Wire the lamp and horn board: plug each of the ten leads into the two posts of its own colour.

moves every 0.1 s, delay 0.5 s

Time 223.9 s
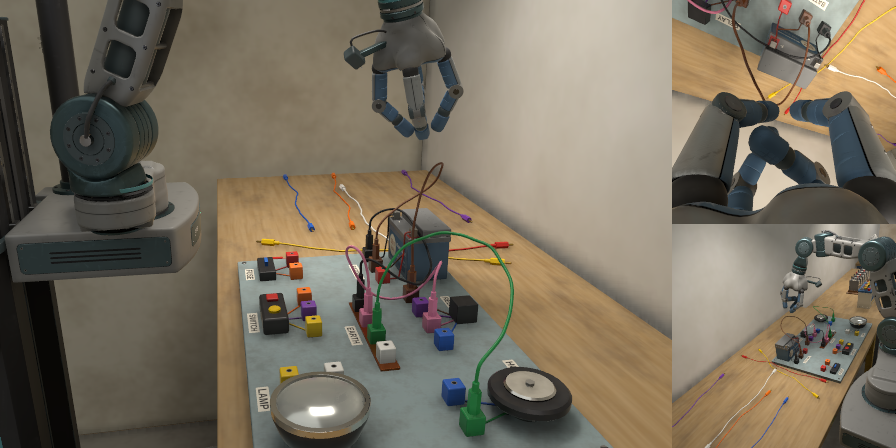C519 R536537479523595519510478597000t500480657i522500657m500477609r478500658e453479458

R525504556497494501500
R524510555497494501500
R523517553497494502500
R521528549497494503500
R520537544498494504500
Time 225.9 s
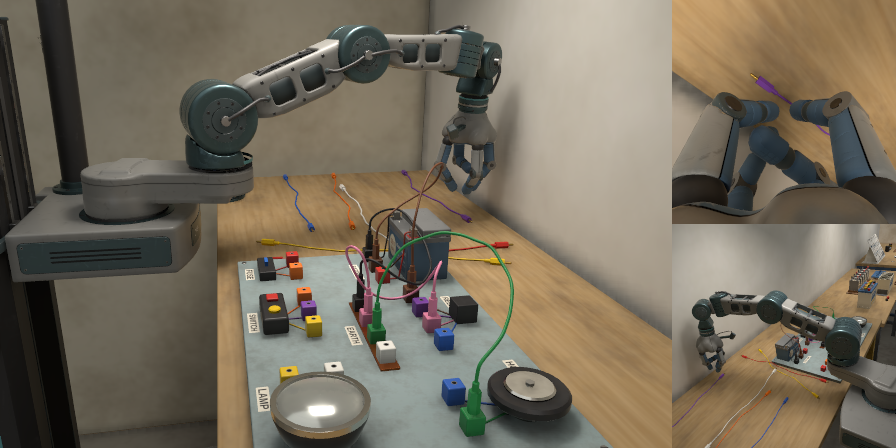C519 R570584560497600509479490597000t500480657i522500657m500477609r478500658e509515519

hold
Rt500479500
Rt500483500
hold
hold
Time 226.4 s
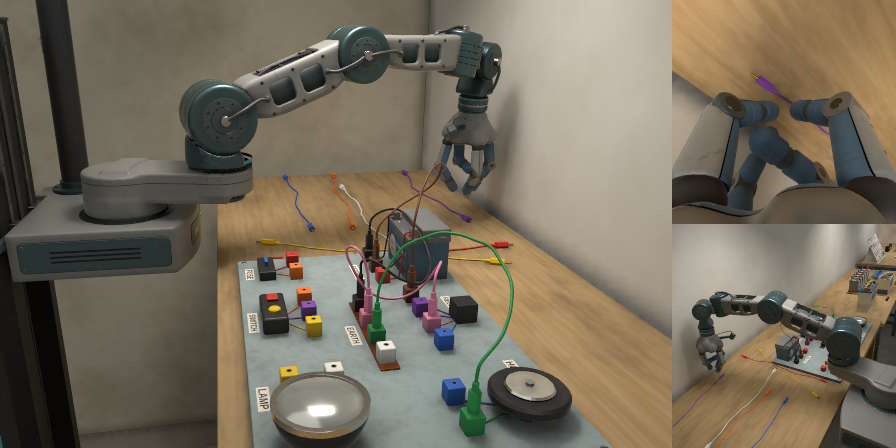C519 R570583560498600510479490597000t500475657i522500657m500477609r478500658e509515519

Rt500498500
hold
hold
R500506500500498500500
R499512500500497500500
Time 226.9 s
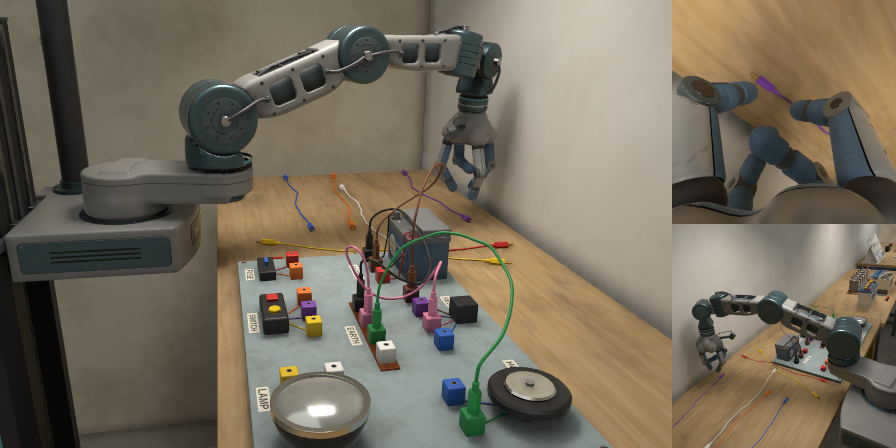C519 R570583560498600510479490597009t500448657i522500657m500477609r478500658e509515519

R499519500500496500500
R499522499500496500500
R499521500500497500500e502515498
R500516500500498500500e501513498
R500512500
R500510500
hold
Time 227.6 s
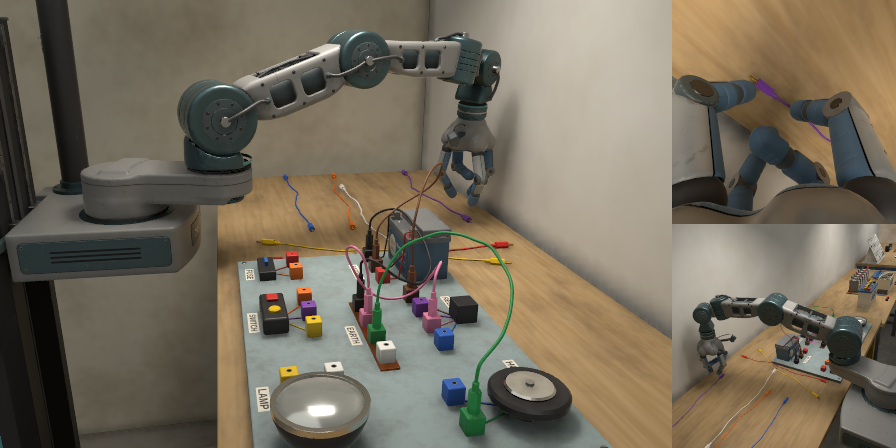C519 R569589560497600509475490596009t500448657i522500657m500477609r478500658e510519518

hold
hold
Rt500501500i491500500r509500500
hold
Rt500501501i491500500r510500499
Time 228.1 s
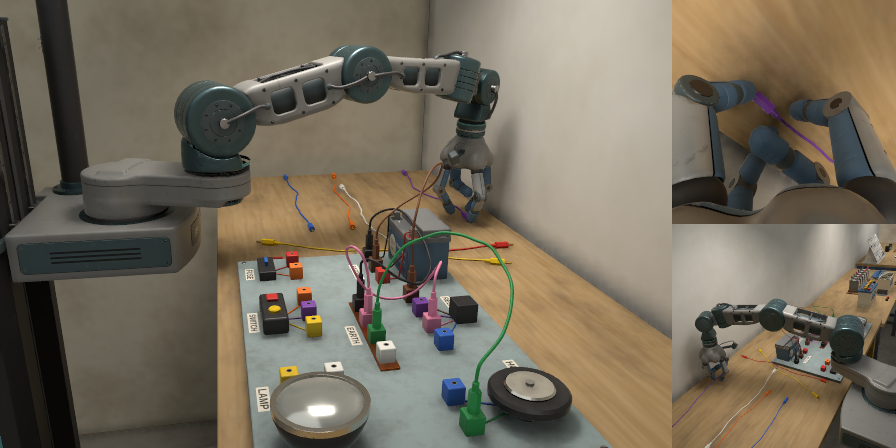C519 R569596559497600509472490596009t500448657i522500657m500477609r478500658e510523518

Ri491500498r509500498
Rt500500501
Ri496500499
hold
Rt500499499i497500499r502500499
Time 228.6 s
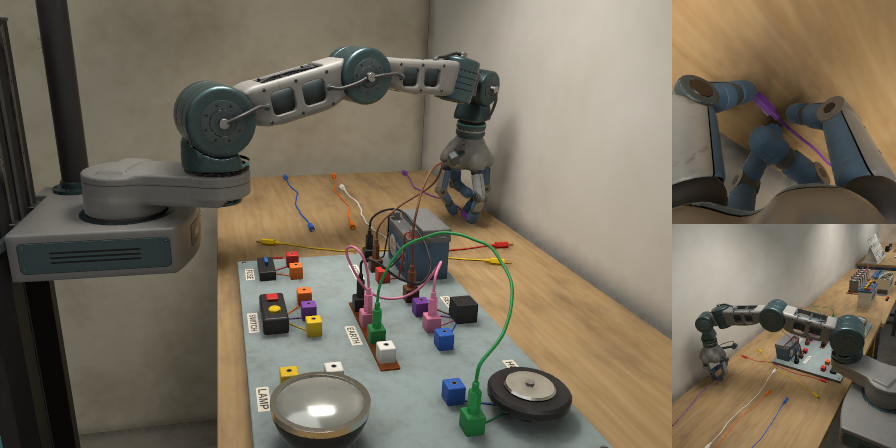C519 R569596559497600509472491596009t500449657i514500658m500477609r486500658e510523518

hold
Rt500499498
hold
R500502500
Rt500500501
R500500500t500500503
R500495500t500501504
R500489500t500501504
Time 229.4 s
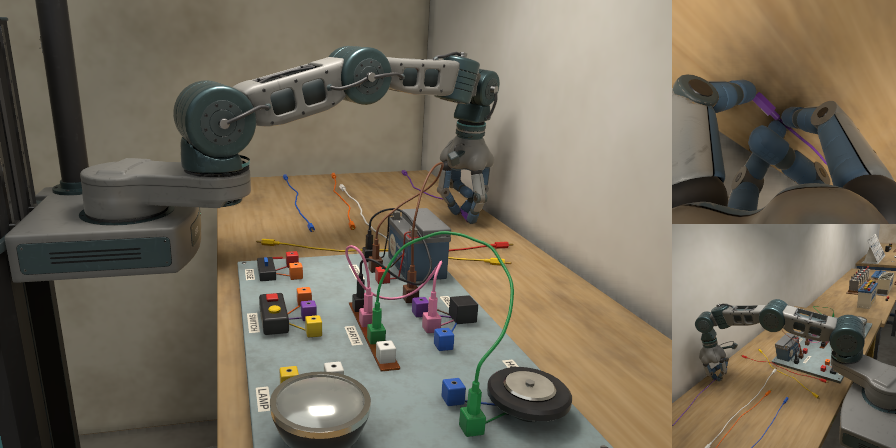C519 R569596560497600509472491596010t500448656i510500657m500477609r490500657e510523518

R500480501t500501502
R500474500t500500499
R499477500t500500497
R499484500
R500491500
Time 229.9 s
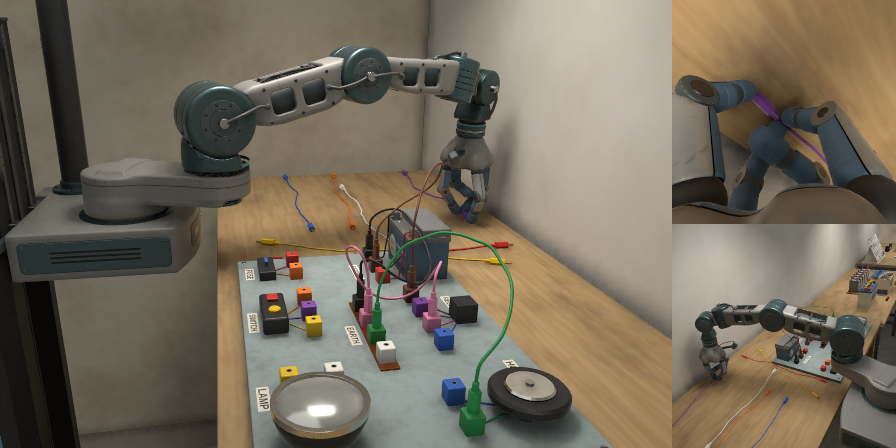C519 R569595560497600509472491596009t500448659i510500657m500477609r490500657e510522518

R500497500
hold
hold
hold
Rt500511500
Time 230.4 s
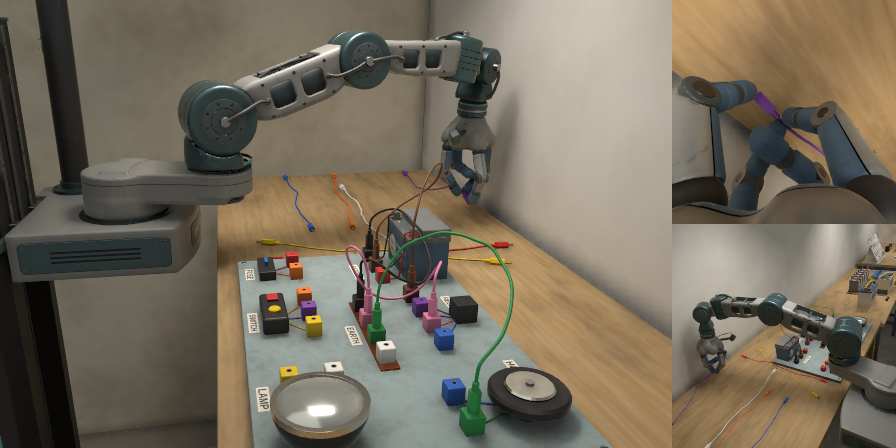C519 R569585560497600509472490596009t500449658i510500657m500477609r490500657e510516519

Rt500519502
Rt500519502
Rt500521500
Rt500516498
Rt500514497
Rt500513496
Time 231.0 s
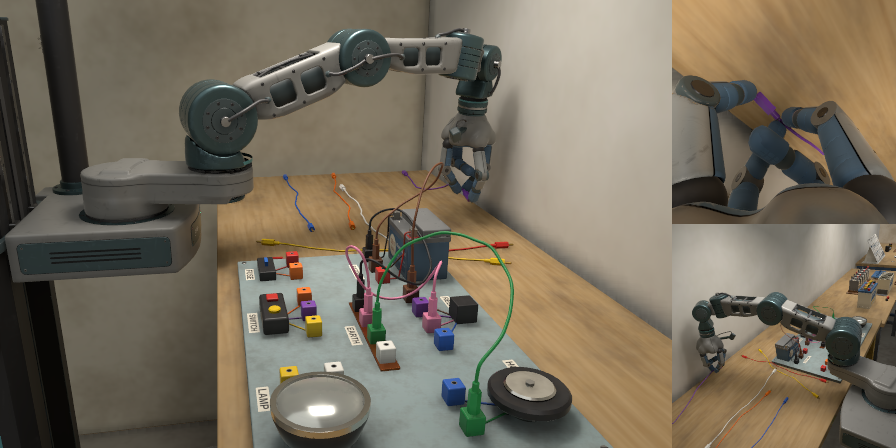C519 R569585560497600509472490596003t500454658i510500657m500477609r490500657e510516519

Rt500511496
Rt500506497
Rt500499499
Rt500495501
Rt500495502
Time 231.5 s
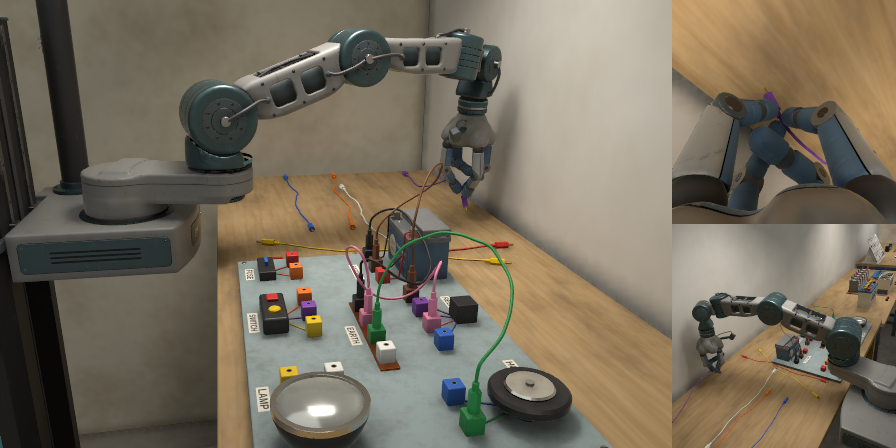C519 R569585560497600509472490596000t500482657i510500657m500477609r490500657e510516519

Rt500495502
hold
Rt500499500
hold
hold
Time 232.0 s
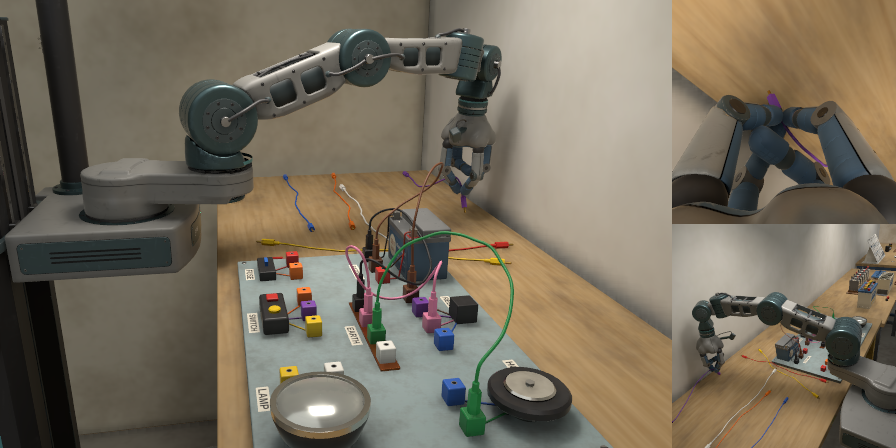C519 R569585560497600509472490596000t500483656i510500657m500477609r490500657e510516519

hold
R498494499500500499500
R496486499500501498500
R493474497499502497500
R491465496499503496500
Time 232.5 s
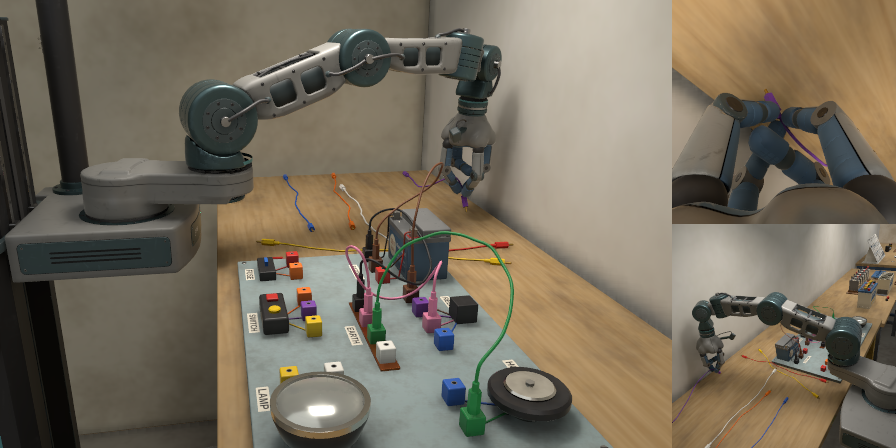C519 R569585560497600509472490596000t500480657i510500657m500477609r490500657e510516519

R487455495498504495500
R483448494498505495500e481486488
R474448491498505495500
R466454487498505497500
R456466483498506499500
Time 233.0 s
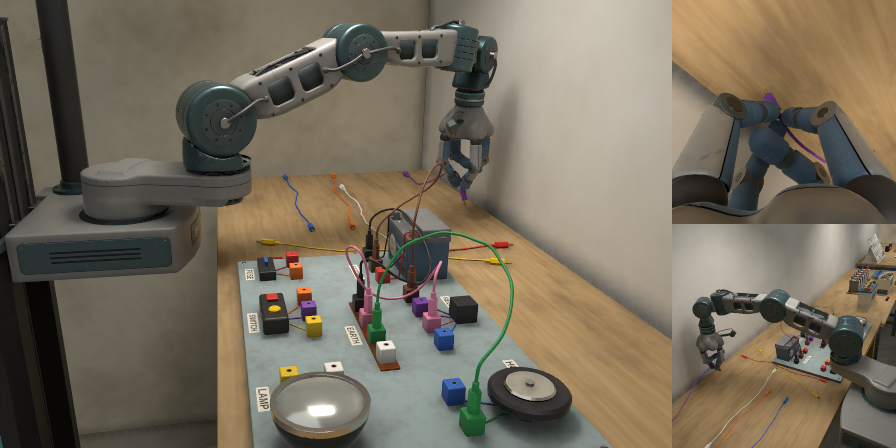C519 R567577559501600508474492596000t500480657i510500657m500477609r490500657e505511516

R449477481498506501500
R445488479499505504500
R444494478499504505500
R443498478498504505500
R444499476499505505500
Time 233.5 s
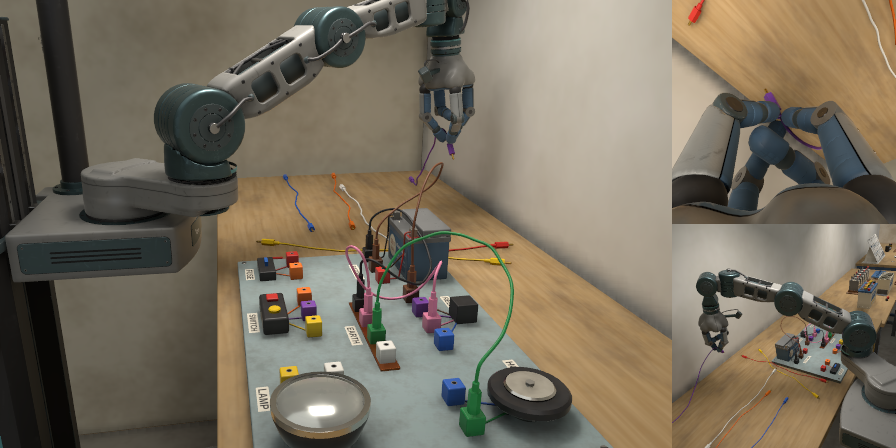C519 R554551554510599505483497598000t500480657i510500657m500477609r490500657e493506506

R448500469500505505500
R453501461501505505500
R462502453502505504500
R471503446504505502500
R480504441505505501500e454486466
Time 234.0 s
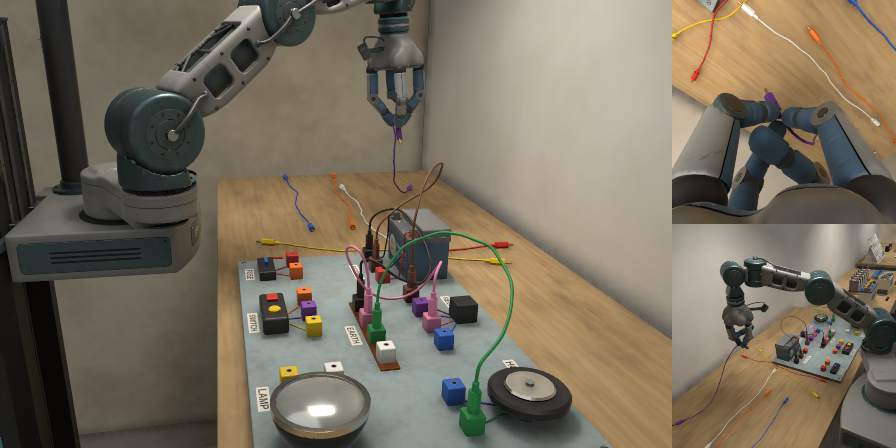C519 R525546543506600502492499600000t500480657i510500657m500477609r490500657e470496492

R486505439506505501500
R490505439506504500500
R492505438506504500500
R491504438507505500500
R492504438507505500500
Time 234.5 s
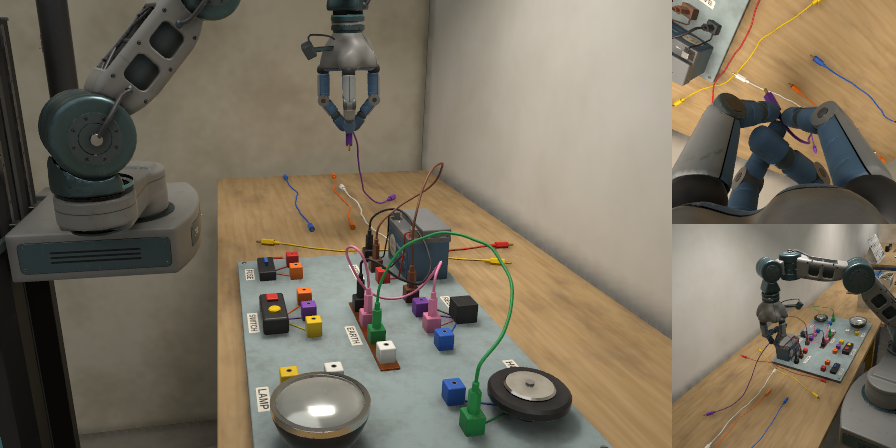C519 R505546520503600506502494600000t500480657i510500657m500477609r490500657e444488474

R492503438506505500500
R492503439506505500500
R492506440508504500500
R493508439510504500500e503507465
R492513439513503499500
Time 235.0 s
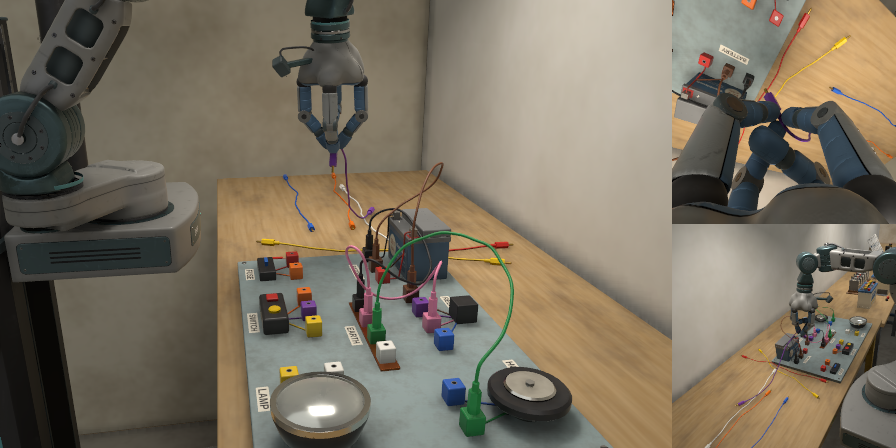C519 R499548488504598518510482598000t500480657i510500657m500477609r490500657e429483459

R492517441516503498500e509510456
R493521449518502497500e512509456
R495524458517501497500e514512459
R497528472512501498500e512511470
R497529484507501499500e506510482
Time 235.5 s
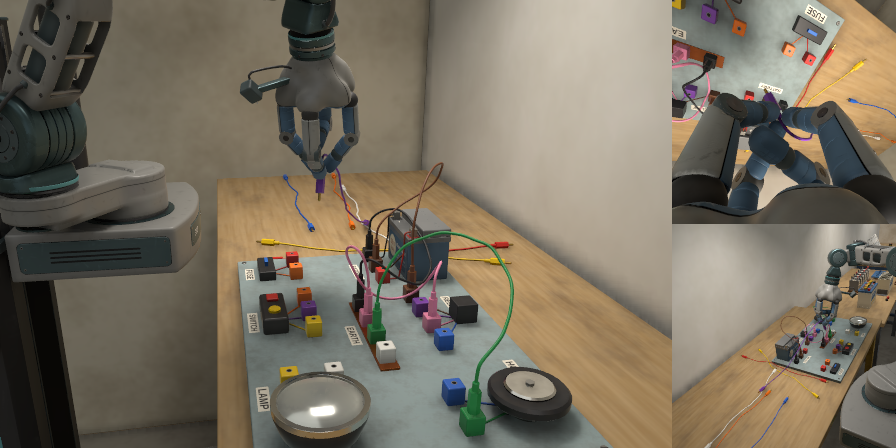C519 R495551455507594532517467593000t500480657i510500657m500477609r490500657e428484441

R498530494
R499530498500501500500
R500524500
R500517500
R500509500
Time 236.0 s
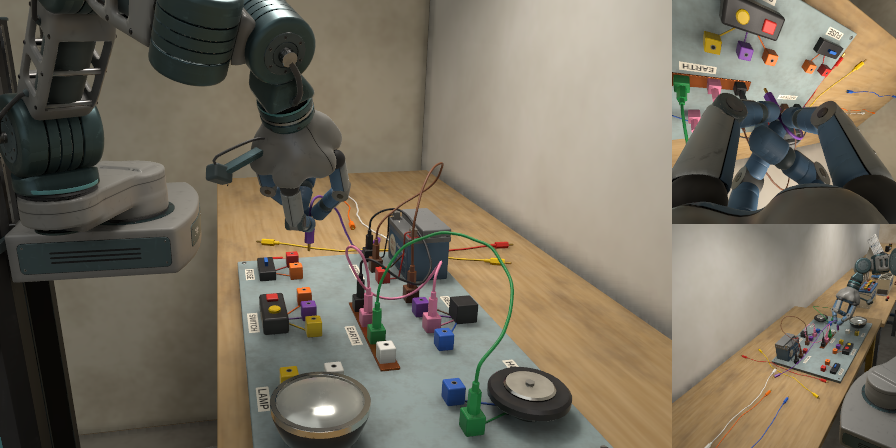C519 R492563434512581557517442580000t500480657i510500657m500477609r490500657e433490423

hold
hold
hold
hold
hold
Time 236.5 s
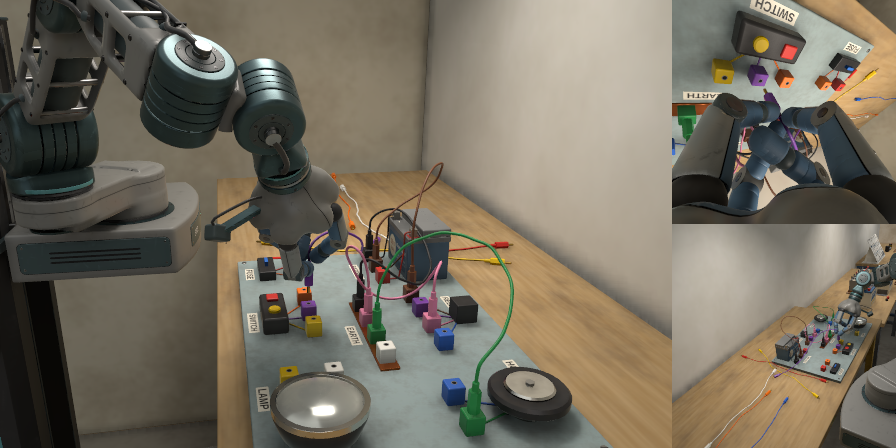C519 R492576434513581558518441579000t500480657i510500657m500477609r490500657e433494422

hold
hold
hold
hold
hold
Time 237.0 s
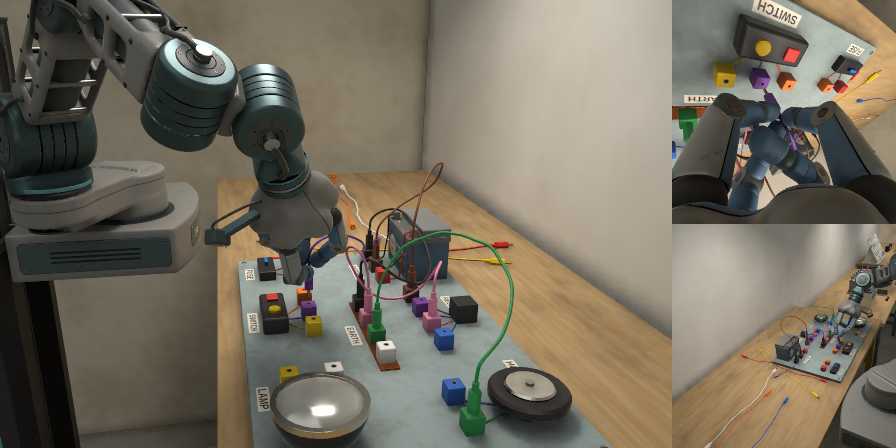C519 R492576434513581558518441579000t500480657i510500657m500477609r490500657e433494422

hold
hold
hold
hold
hold
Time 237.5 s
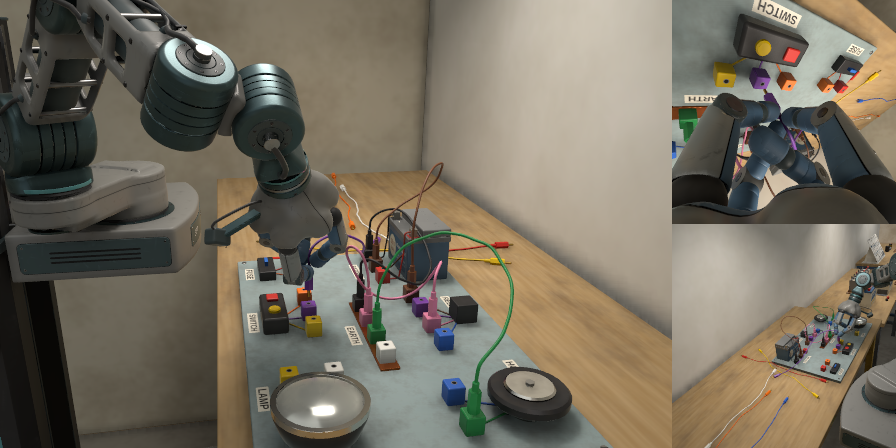C519 R492576434513581557518441579000t500480657i510500657m500477609r490500657e433494422

hold
hold
hold
hold
hold
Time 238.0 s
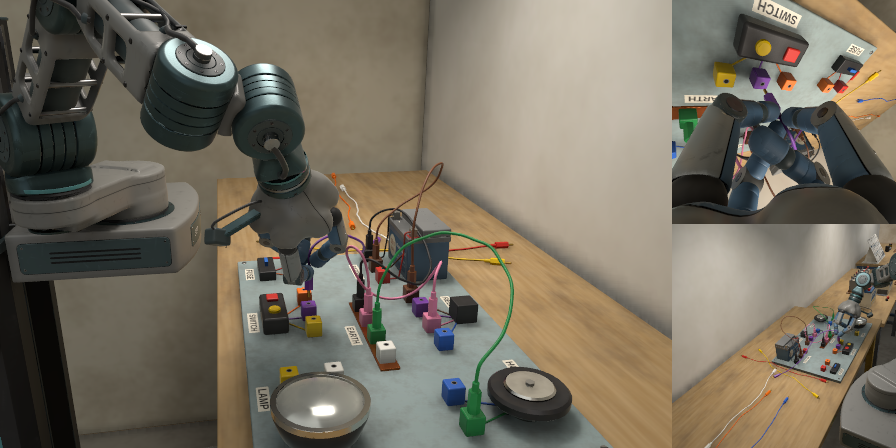C519 R492576434513581557518441579000t500480657i510500657m500477609r490500657e433494422

hold
hold
hold
hold
R500503500
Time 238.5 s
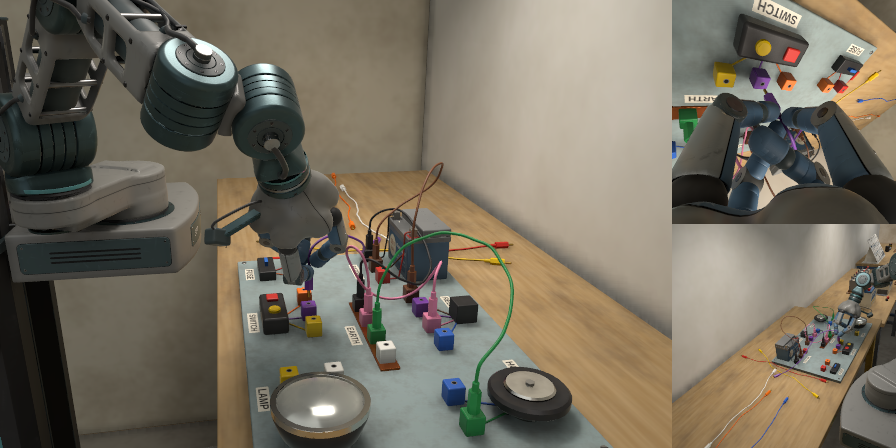C519 R492576434513581557518441579000t500480657i510500657m500477609r490500657e433494422

R500506501
R500507501
R500506500
R500506500
R500505500
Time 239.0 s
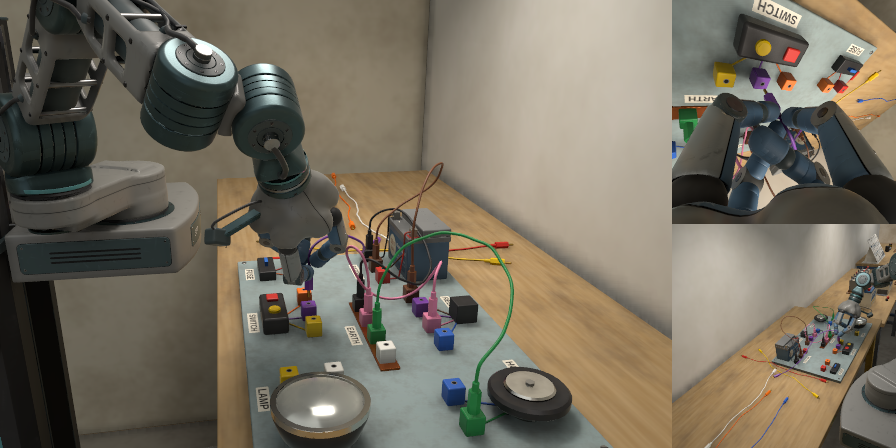C519 R492576434513581557518441579000t500480657i510500657m500477609r490500657e433494422

hold
R500502501
Rt500499501
hold
hold
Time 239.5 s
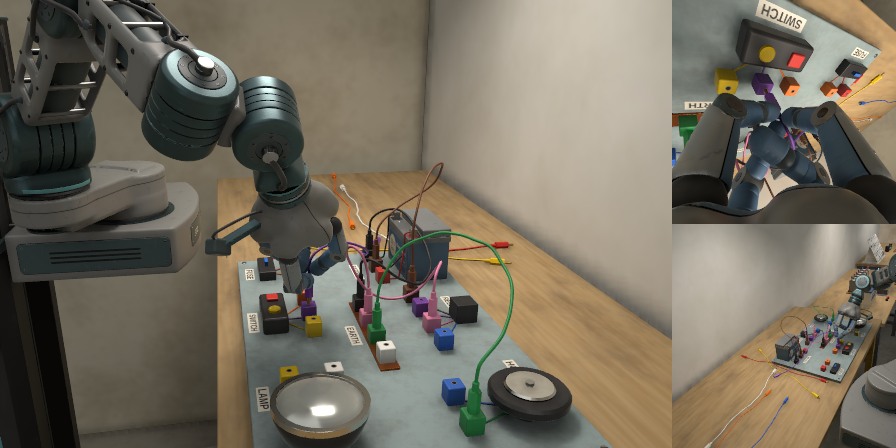C519 R492579434513581558518441579000t500480657i510500657m500477609r490500657e434495422

hold
R500501500
Rt500500499
hold
Rt500501498
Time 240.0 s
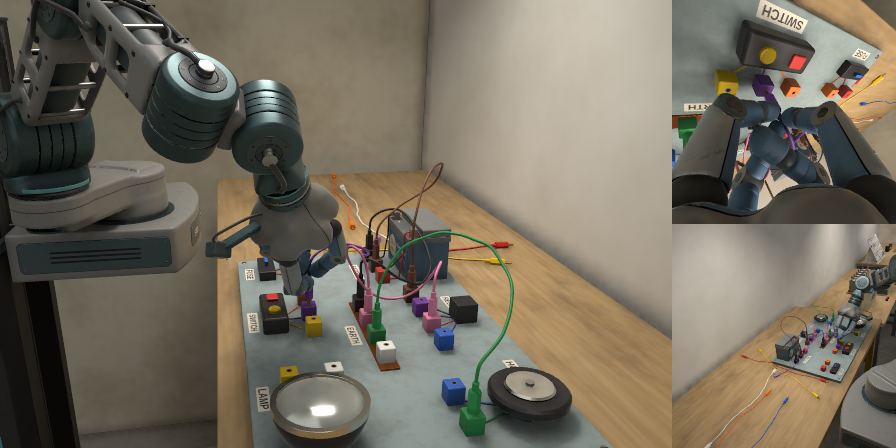C519 R492579434513581557518441579000t500480658i510500657m500477609r490500657e434495422

Rt500501499
Rt500500501
hold
R500501499501500500500
R499502498503500500500
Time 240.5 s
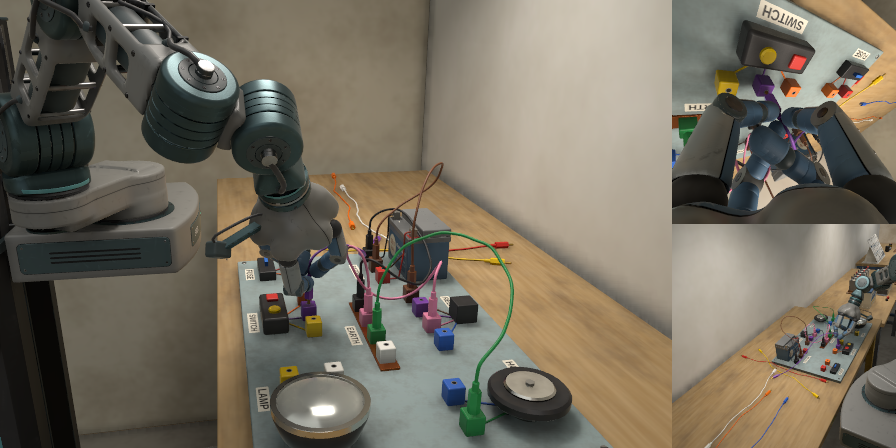C519 R492579434513581557518441579000t500480657i510500657m500477609r490500657e434495422

R499505498503500499500
R500508499
R500511500501500500500t500500499
R500513500i497500499r503500499
R500514500i495500498r505500498
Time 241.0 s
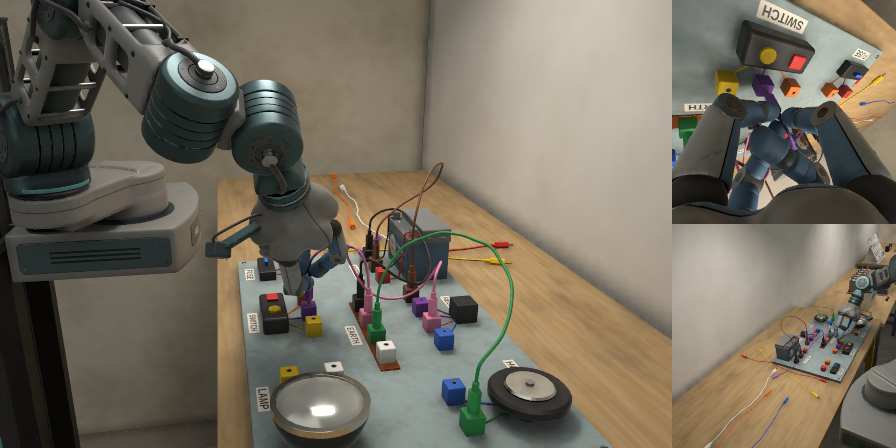C519 R492579434513580558518440578000t500480658i510500657m500477609r490500657e434496421

R500513501i492500496r509500496
R500511501t500500501i489500495r512500495
Ri487500494r514500493
Rt500500502i485500493r516500492
hold
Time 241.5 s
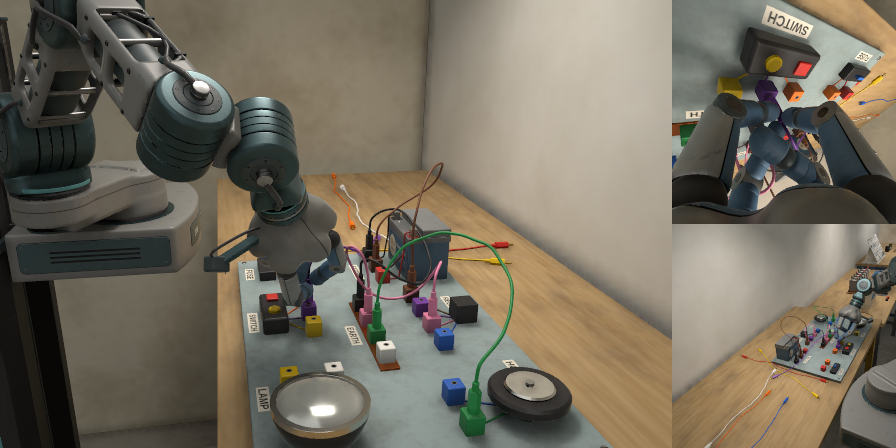C519 R492583433514578561517438577000t500480657i510500657m500477609r489500658e435498419

hold
R501509500t500501498i509500500r491500500
Rt500501496
Rt500502496i509500500r491500500
Ri509500499r491500499
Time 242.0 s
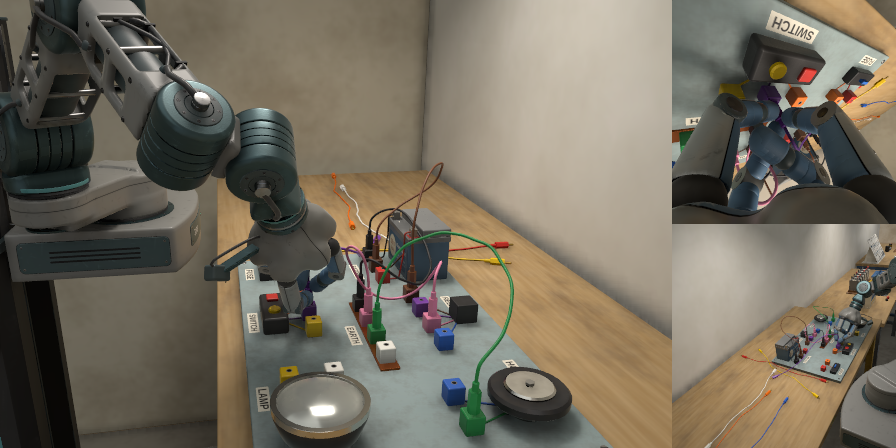C519 R492584433514578560516438577000t500479658i510500657m500477609r490500658e435499419

Rt500500501i506500500r494500500
Rt500499503i502500500r498500500
Rt500498505i499500501r501500501
Rt500497505
Rt500495505
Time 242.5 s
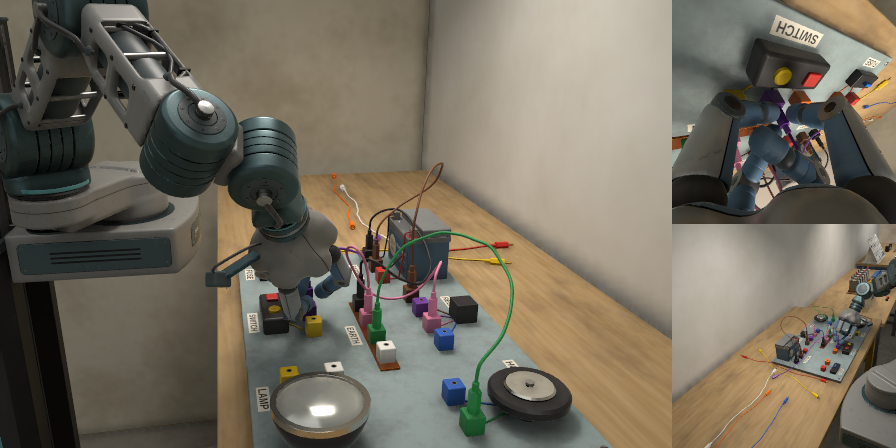C519 R492587433514578561517438576000t500481655i518500657m500477609r481500657e435500419

Rt500494503i499500500r501500500
Rt500492501
Rt500491499
R500501501t500490497
R499497496t500490497
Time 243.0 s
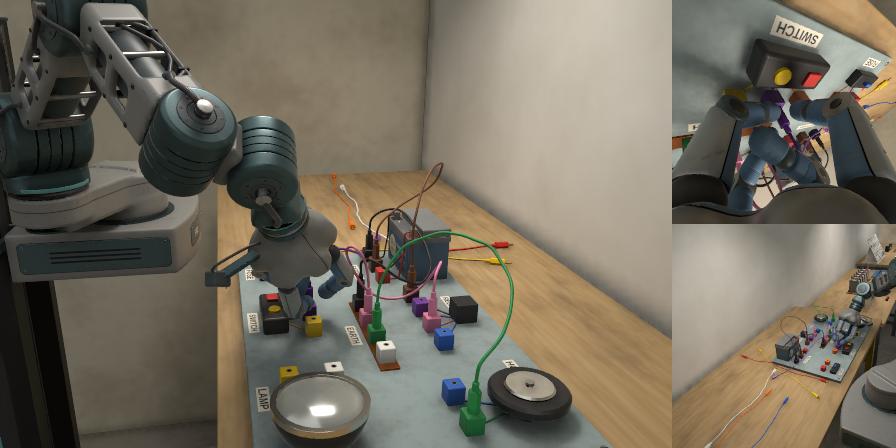C519 R492586433514579560517438577000t500482659i521500658m500477609r478500658e435499419

R498490491t500493498
R496480484t500501501
R496471481499501502500t500507502i501500500
R499464489495509508500t500508502r499500500
R503461503492518515500
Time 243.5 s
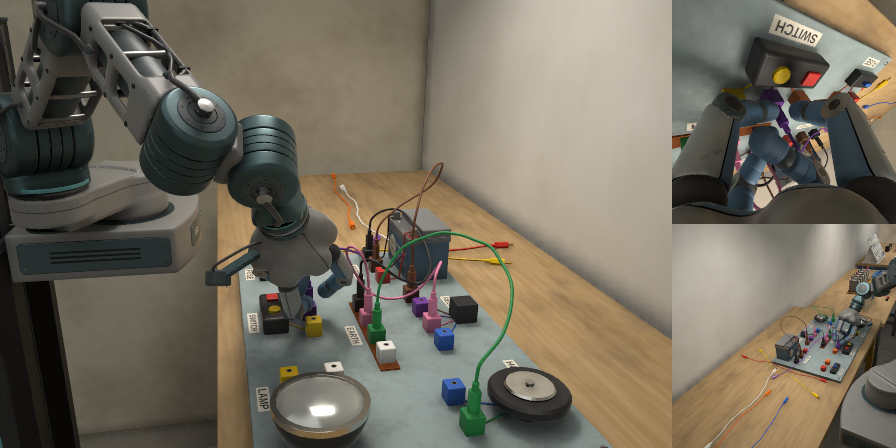C519 R492586433514579560517438577000t500476656i521500658m500477609r479500658e435499419

R506464518489524518500i501500500
R509470526488528519500
R510475531488531518500
R511478533488533517500
R512482536490535515500e494487532
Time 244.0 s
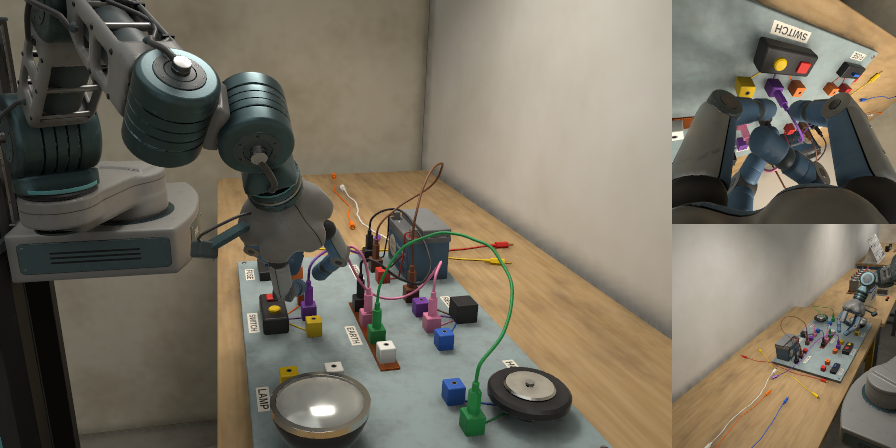C519 R491572426513582555529444577000t500478657i521500658m500477609r479500658e433490422

R513486539491537514500
R514491542493539512500
R515495546494540511500
R516498547495541509500
R516499548495542508500
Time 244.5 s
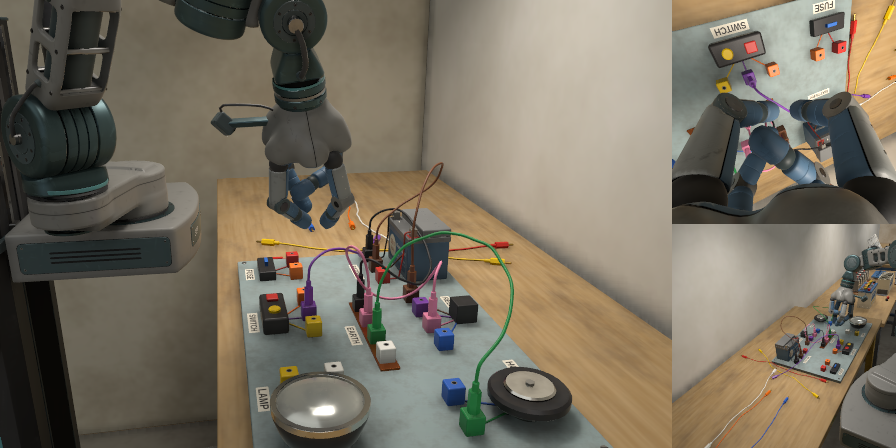C519 R496558441507595530581477554000t500480657i522500658m500477609r478500658e429477443

R516500549495543507500
R516501549495543506500
R515505547495543505500
R515511546495543504500
R515519545495543503500
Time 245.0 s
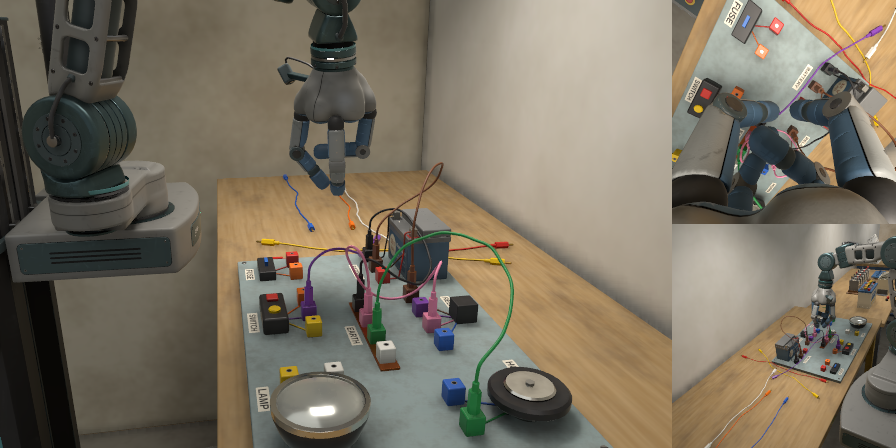C519 R503555464503599515599499486000t500480657i522500658m500477609r478500658e433474455

R514526543494543502500e531510525
R513534540493542501500
R511540536493540500500
R511540532494535499500
R508535525495529498500
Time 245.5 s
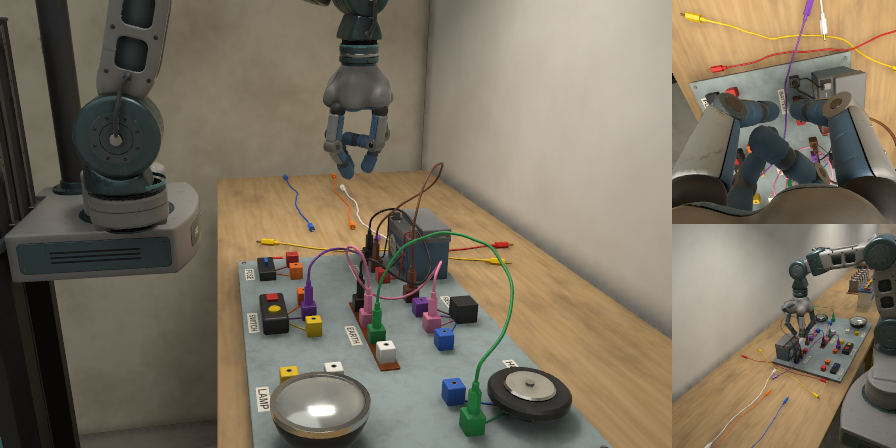C519 R511558489500600504559503419000t500480657i522500658m500477609r478500658e447475465

R505525517496521498500
R504516511498513499500
R502508505499506499500
hold
hold
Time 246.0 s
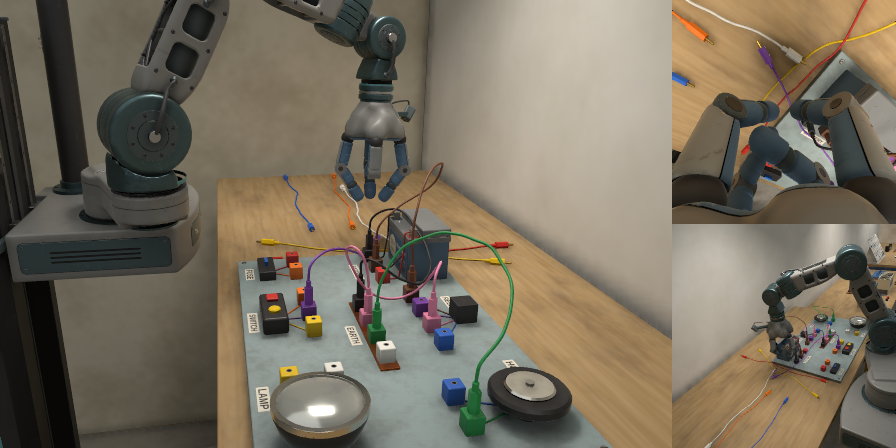C519 R518577508497600492492492401000t500480657i522500658m500477609r478500658e464483481

hold
Rt500488500
Rt500480500
Rt500479500
Rt500479500
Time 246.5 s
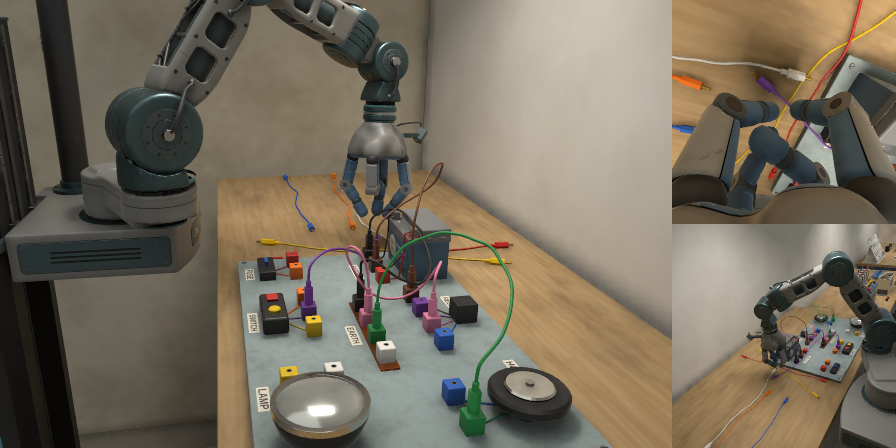C519 R519583512497599489475489404000t500480657i522500658m500477609r478500658e467484485

hold
hold
hold
hold
hold
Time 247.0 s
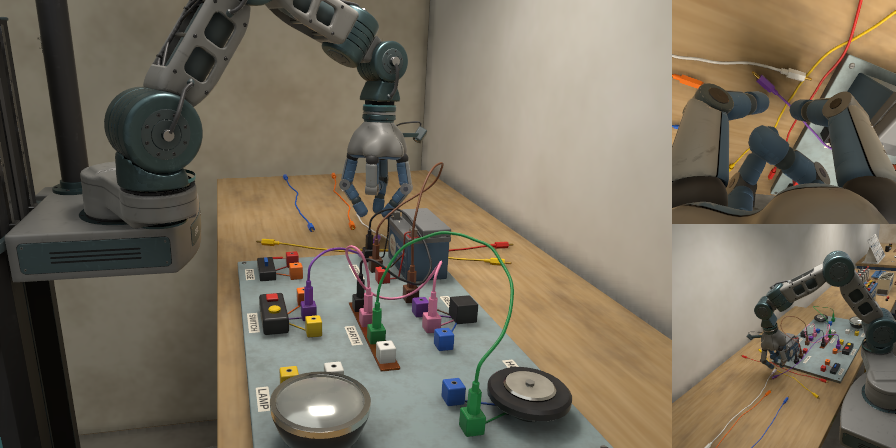C519 R519583512497599490475489404000t500459658i522500658m500477609r478500658e467484485

R500506500
R500513500
R500520500
R501523500
R500520500
R500515500
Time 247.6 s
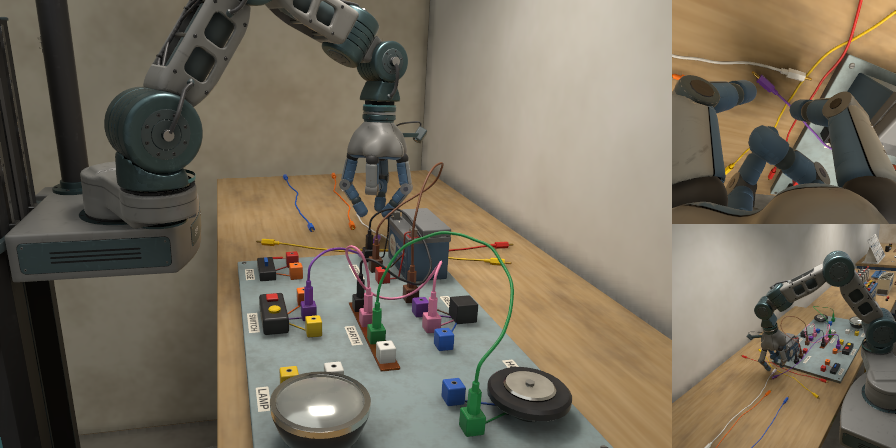C519 R519583512497599490475489404009t500449658i522500658m500477609r478500658e467485485

R500512500
R500511500
hold
hold
R499502499
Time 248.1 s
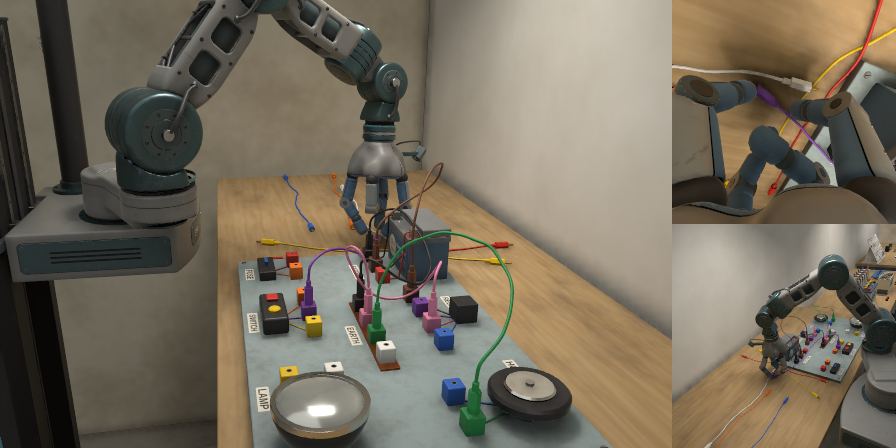C519 R519593512497599489475489404009t500449658i522500658m500477609r478500658e471488487

hold
hold
Rt500500501
hold
Ri491500500r510500500
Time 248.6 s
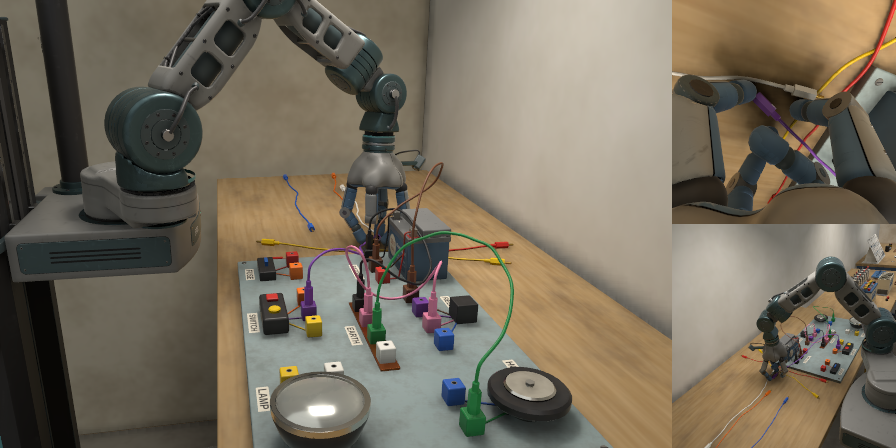C519 R519596512498599490475490404009t500448657i522500658m500477609r478500658e472489488

Rr509500500
R500502499i490500500r510500499
Rt500499500i491500498r509500498
Rt500499499r506500498
hold
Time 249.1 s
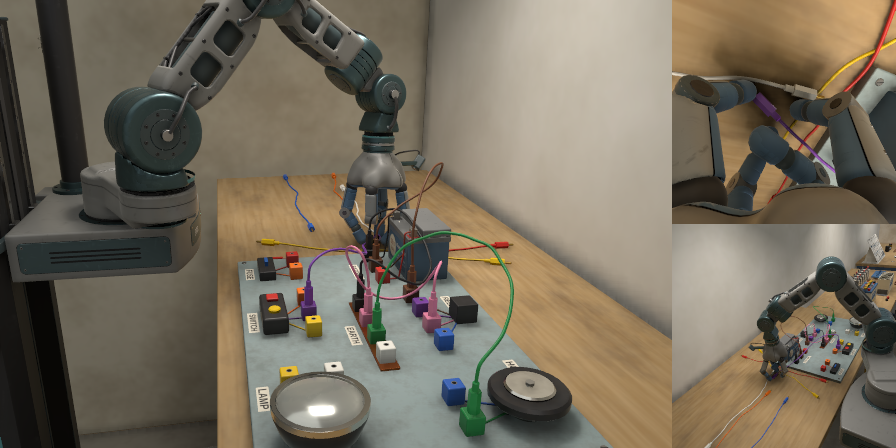C519 R519596512498600490475490404009t500449658i522500658m500477609r478500658e471489487

hold
hold
Rt500500501
hold
Rt500501502
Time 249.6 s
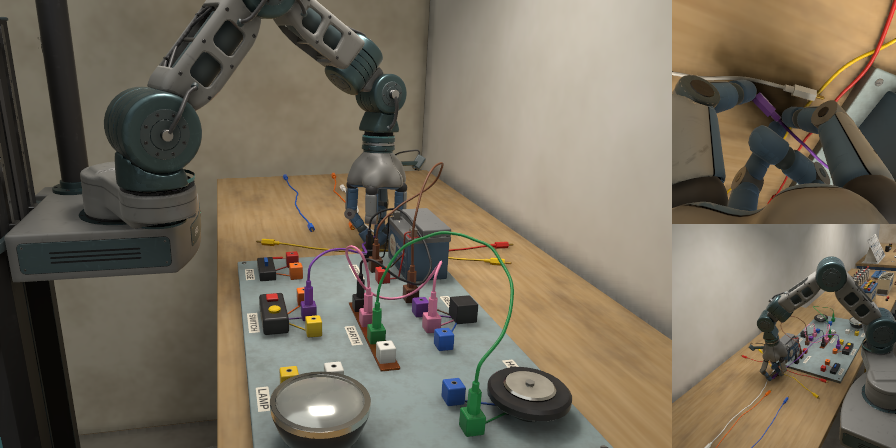C519 R519597512498600490475490404009t500448657i510500657m500477609r491500657e472489487

Rt500501502
hold
hold
Rt500500499
R499501499t500499498
R499496499t500499497
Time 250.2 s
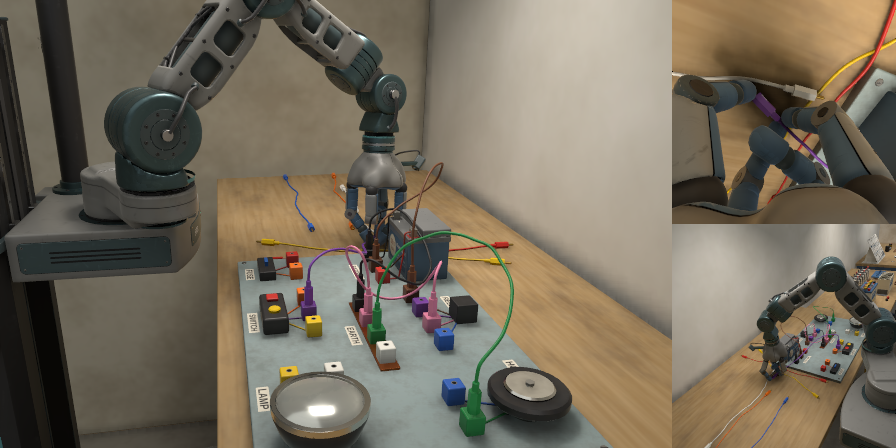C519 R519596512498600490475490404009t500449658i510500657m500477609r491500657e471489487

R500489499t500499498
R501479500
R500474501t500500501e490493494
R500476500e491496494
R500483500
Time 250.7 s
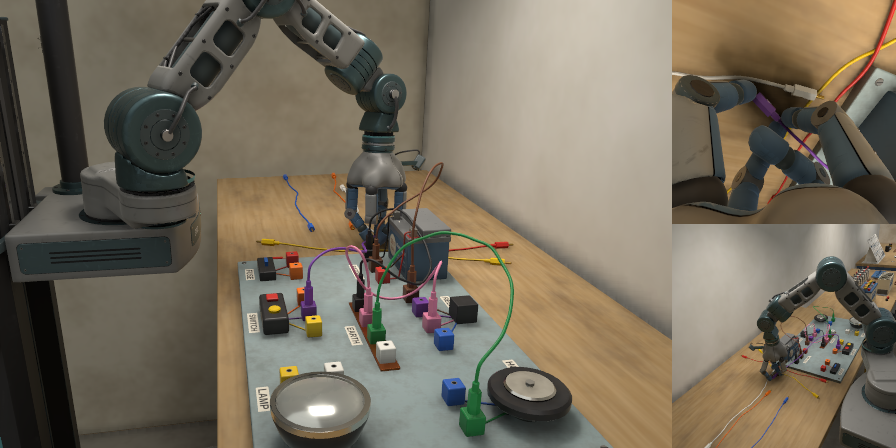C519 R519596512497599490475490404009t500448657i510500657m500477609r491500657e471489487

R500491500
hold
hold
hold
hold
